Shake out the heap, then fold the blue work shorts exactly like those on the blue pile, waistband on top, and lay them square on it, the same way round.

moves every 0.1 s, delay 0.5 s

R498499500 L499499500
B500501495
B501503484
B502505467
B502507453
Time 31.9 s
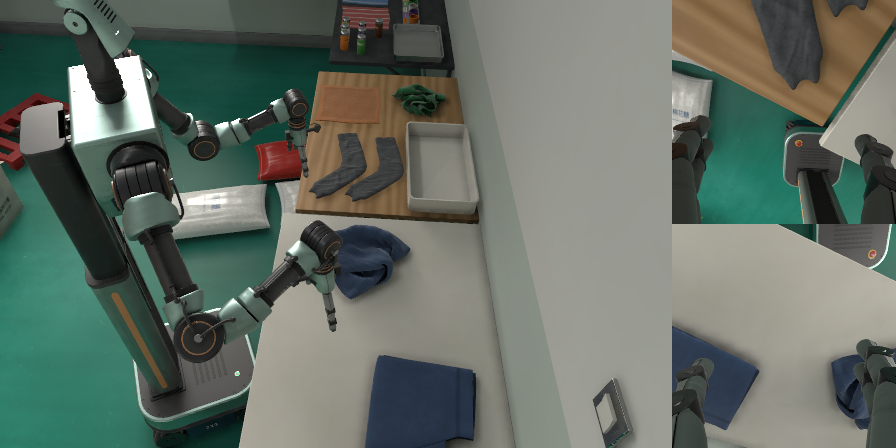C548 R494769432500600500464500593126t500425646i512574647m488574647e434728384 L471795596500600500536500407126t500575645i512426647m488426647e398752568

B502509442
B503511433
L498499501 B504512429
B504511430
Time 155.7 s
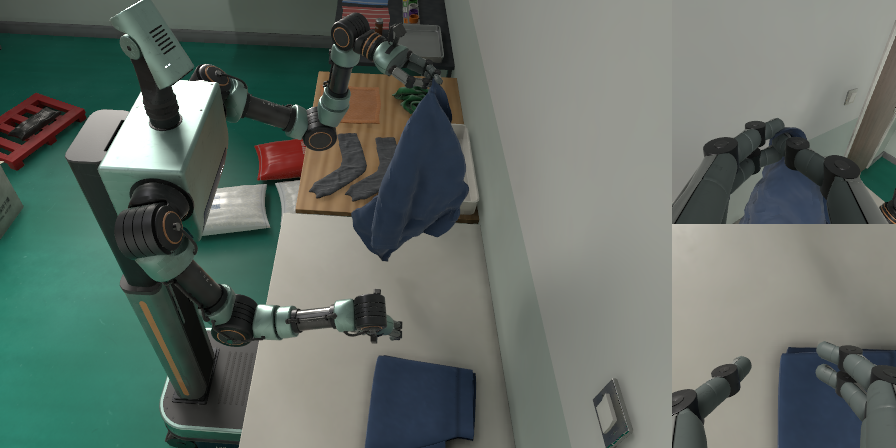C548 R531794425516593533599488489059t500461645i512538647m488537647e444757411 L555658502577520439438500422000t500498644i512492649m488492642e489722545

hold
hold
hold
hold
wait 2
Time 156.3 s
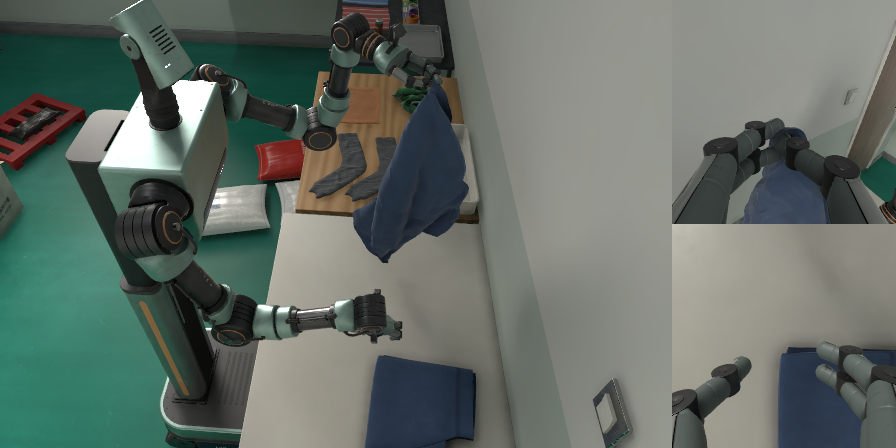C548 R531794425516593533599488489059t500461645i512538647m488537647e444757411 L555658502577520439438500422000t500498644i512492649m488492642e489722545

hold
hold
hold
hold
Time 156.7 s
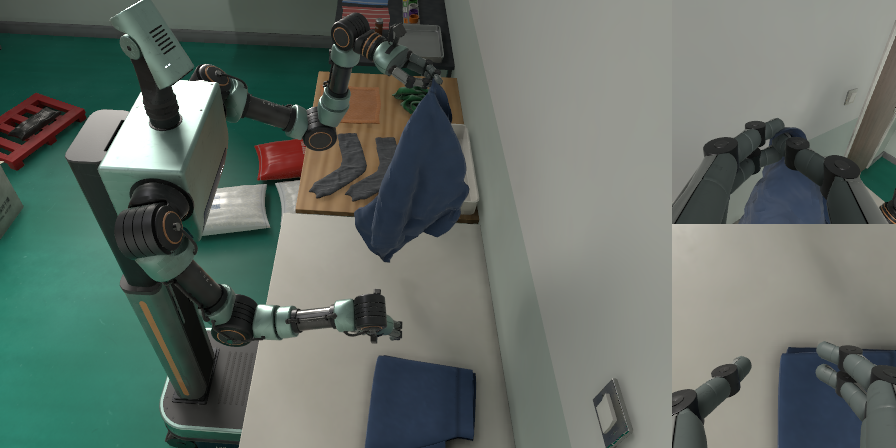C548 R531794425516593533599488489059t500461645i512538647m488537647e444757411 L555658502577520439438500422000t500498644i512492649m488492642e489722545

hold
hold
hold
hold
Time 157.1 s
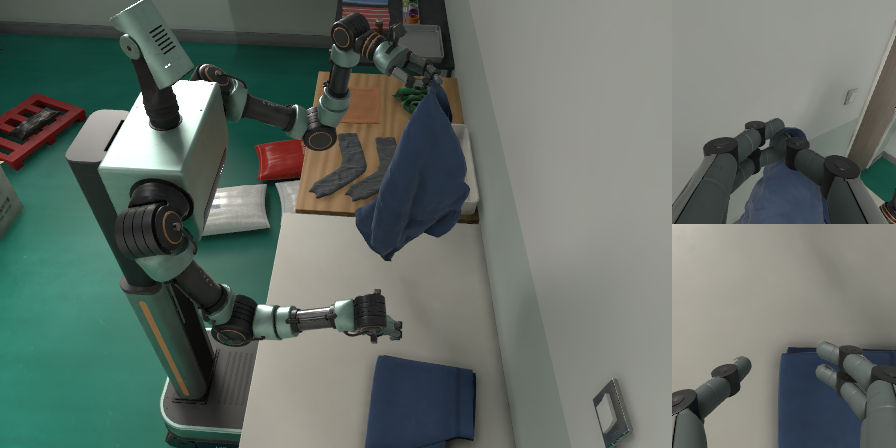C548 R531794425516593533599488489059t500461645i512538647m488537647e444757411 L555658502577520439438500422000t500498644i512492649m488492642e489722545

hold
hold
hold
hold
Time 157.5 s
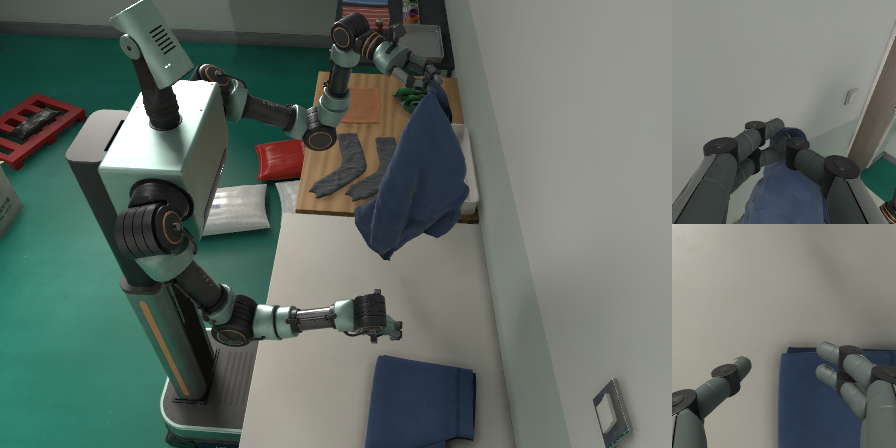C548 R531794425516593533599488489059t500461645i512538647m488537647e444757411 L555658502577520439438500422000t500498644i512492649m488492642e489722545

hold
hold
hold
hold
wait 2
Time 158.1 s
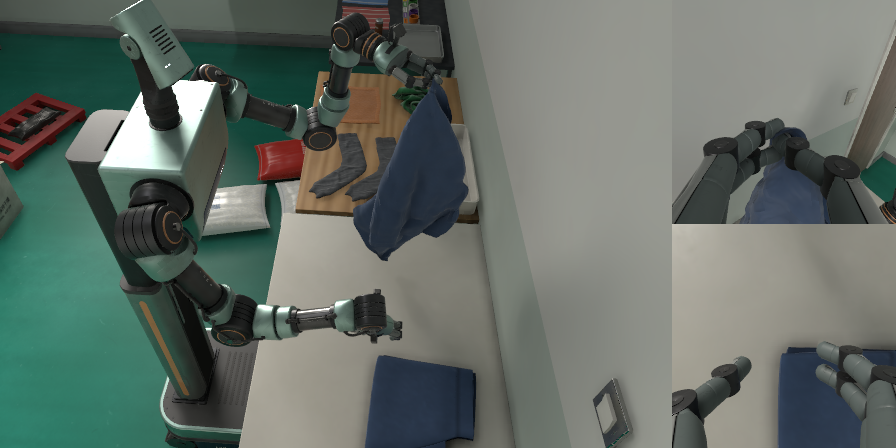C548 R531794425516593533599488489059t500461645i512538647m488537647e444757411 L555658502577520439438500422000t500498644i512492649m488492642e489722545

hold
hold
hold
hold
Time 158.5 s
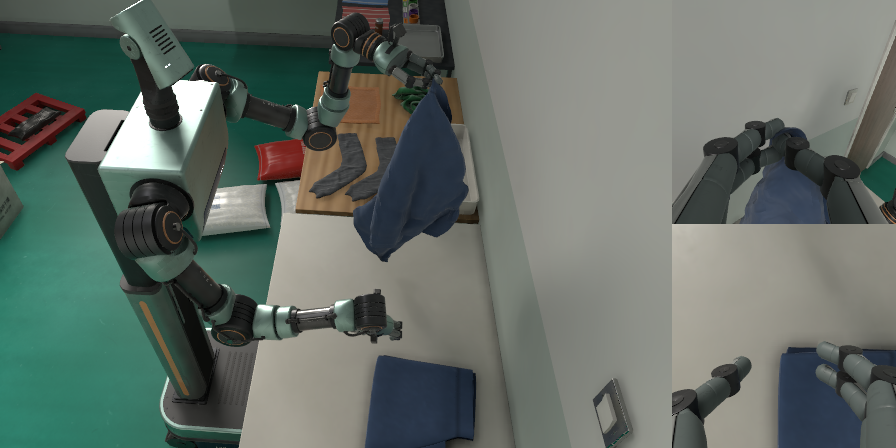C548 R531794425516593533599488489059t500461645i512538647m488537647e444757411 L555658502577520439438500422000t500498644i512492649m488492642e489722545

hold
hold
hold
R496496502503501499500t500493500i500507500m500507500
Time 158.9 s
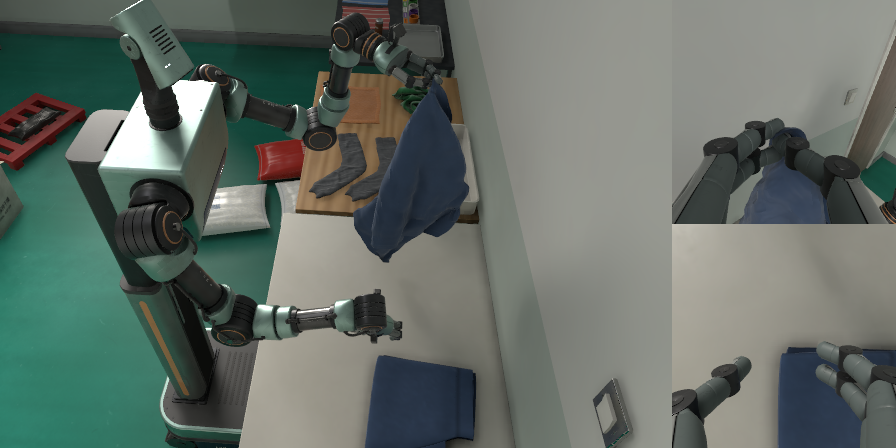C548 R531794425516593533599488489059t500461645i512538647m488537647e444757411 L555658502577520439438500422000t500498644i512492649m488492642e489722545

R494493503507503498500t500485500i500515500m500515500
R493492504508504497500
R492492504509504497500m500510500
R492491504509503496500
R492491505510503496500
R492491506510504497500
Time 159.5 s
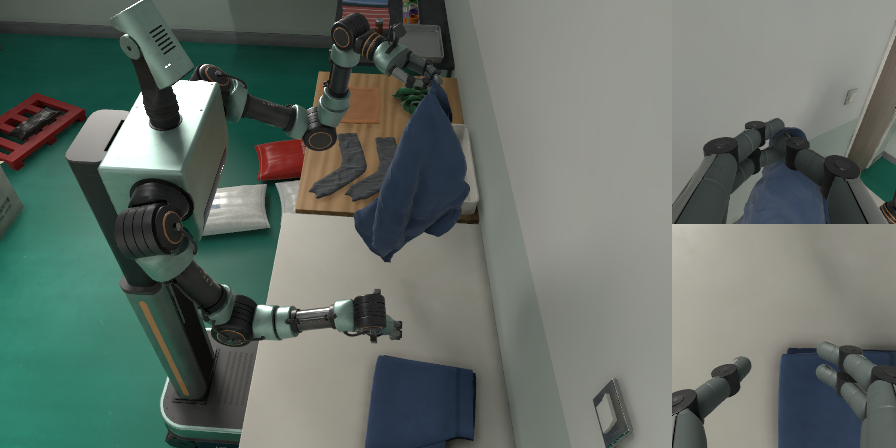C548 R530793425516592535598487488062t500460645i512539647m488538647e443757410 L555658502577520439438500422000t500498644i512492649m488492642e489722545

R491491506511505497500
R491490505511505496500
R491489506512505495500
R490489507513505495500
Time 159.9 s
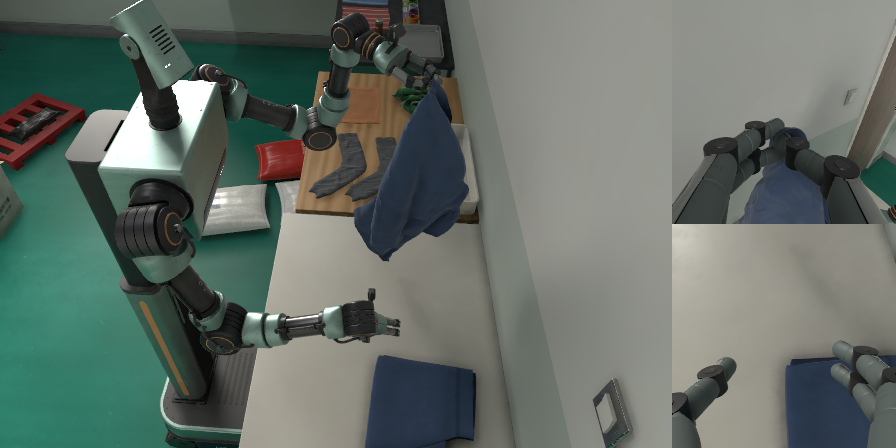C548 R528790427523586545597485481088t500447645i512552647m488552647e437759406 L555658502577520439438500422000t500498644i512492649m488492642e489722545

R490489507513505496500
R490489507513505496500
R490489507513505495500
R489489507513505495500
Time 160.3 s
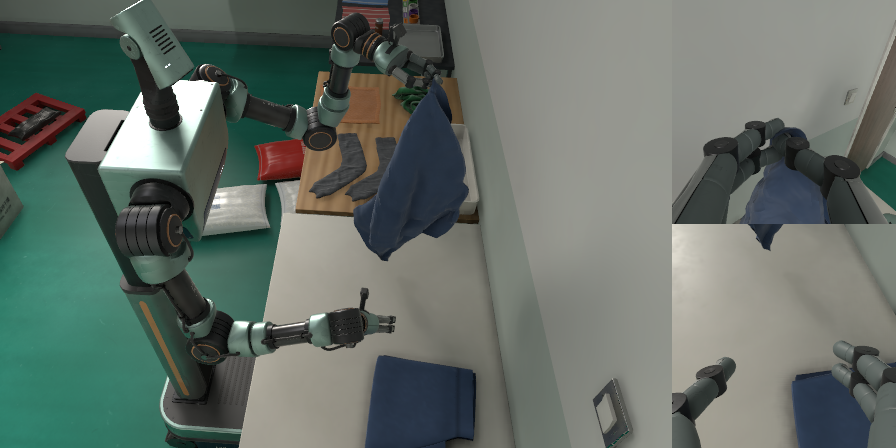C548 R525786430530577556595484472089t500446645i512552647m488553647e430760401 L555658502577520439438500422000t500498644i512492649m488492642e489722545

R489489507513505495500
R490489508514506495500
R490489508513506495500
R490489507512505496500
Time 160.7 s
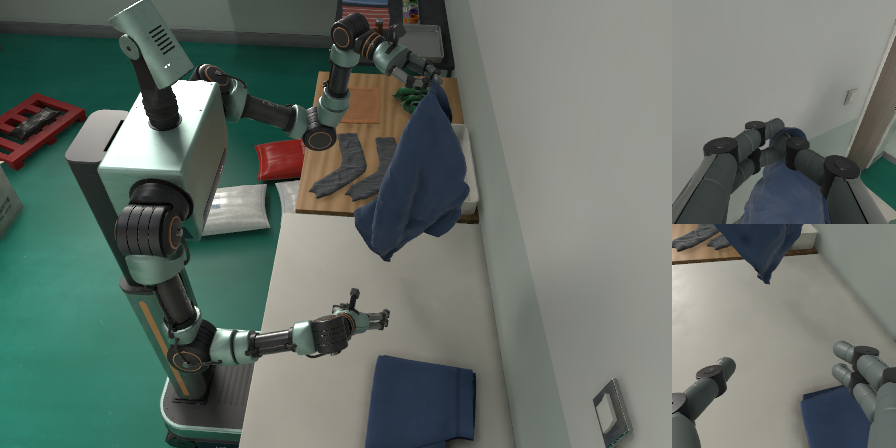C548 R521781433539563567591484462089t500446645i512552647m488553647e420761396 L555658502577520439438500422000t500498644i512492649m488492642e489722545

R490490507512504496500
R491491507512504496500
R492491507511505496500
R492491507510505496500
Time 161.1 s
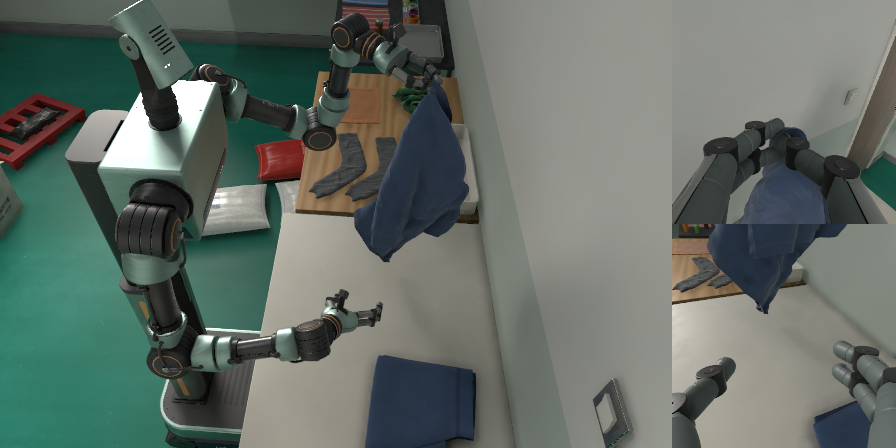C548 R518776437549546574586487451089t500446645i512552647m488553647e410760393 L555658502577520439438500422000t500498644i512492649m488492642e489722545

R492491506510504496500
R492491506510503496500
R492492506509503497500
R493493506508503497500
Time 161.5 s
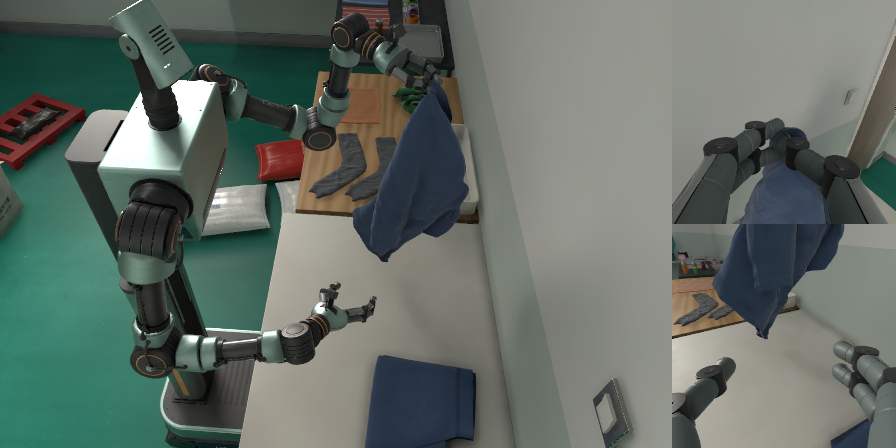C548 R514772440556530577582491444089t500446645i512552647m488553647e401760394 L555658502577520439438500422000t500498644i512492649m488492642e489722545

R494493505508503497500
R495496503505502498500
hold
hold
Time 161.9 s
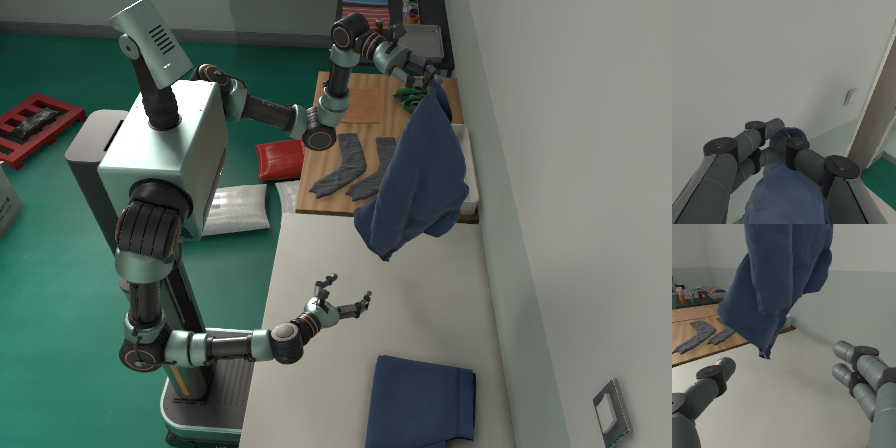C548 R511768442562515577578496437089t500446645i512552647m488553647e395759397 L555658502577520439438500422000t500498644i512492649m488492642e489722545

hold
R500499500t500508500i500495500m500492500 L498499498
R500499501m500490500 L498499496
R501499502500501500500t500506500i500495500m500496500 L498498496
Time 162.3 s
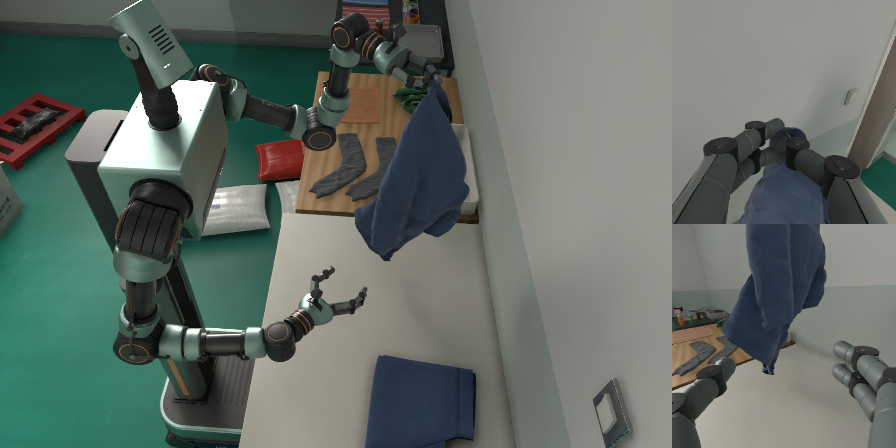C548 R509766444566505575575500434089t500446645i512552647m488553647e391759401 L555658502577520439438500422000t500498644i512492649m488492642e489722545

Rt500501500i500495500m500496500 L498498496
R501498502501501499500i500495500 L498498495
R501498502t500501500 L498499495
R501499502t500502500 L498498495
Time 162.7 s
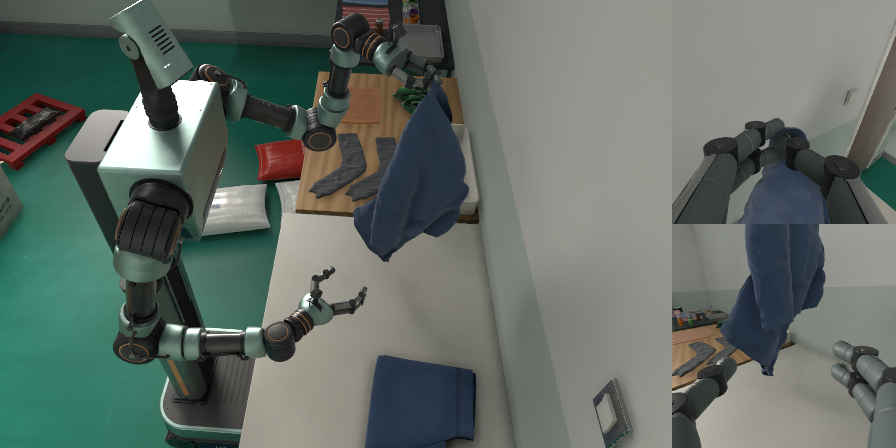C548 R509766444566505575575500434083t500450645i512551647m488550647e391759401 L555658502577520439438500422000t500498644i512492649m488492642e489722545

R501499502500501499500i500497500m500498500 L498498495
R501499502t500511499i500491499m500491499 L497498494
R501499502t500504500i500497500m500498500 L497499494
R501499502501501500500t500499500i500502500m500501500 L497499494
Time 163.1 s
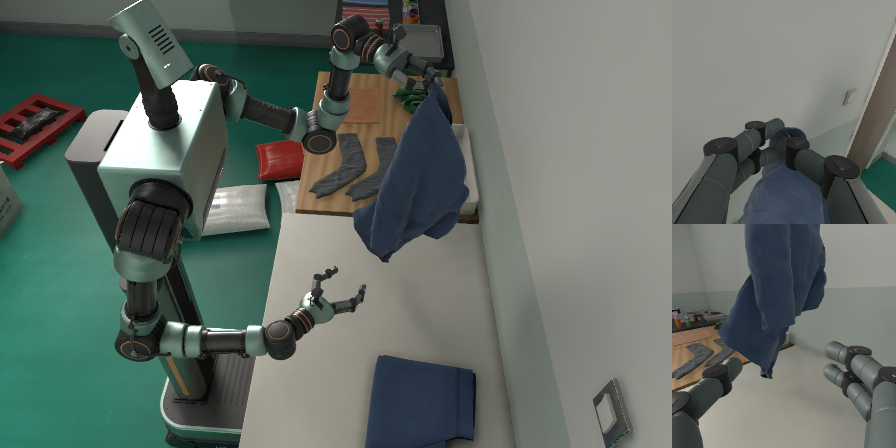C548 R510765445567504574574500433075t500453645i512545647m488544647e391760403 L555658499577520439438500422000t500498644i512492649m488492642e490722542

R502499502t500496500 L498498493
R502499503t500497500 L498498493
R502499503500501499500 L498498494
R501499502m500501500 L498499494
